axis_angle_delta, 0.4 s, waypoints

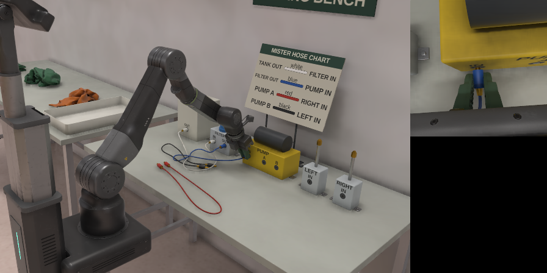R 730 -16 53, 49 1 -87, 1 -100 0, 14. Base. Camera -520 -1098 774, 64 68 -36, 74 -67 3

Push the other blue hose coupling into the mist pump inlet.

position: 1.4 0.0 0.0; rotation: -0.05 -1.00 0.00 2.3; gripper: 0.0
base: 0.0 0.0 0.0
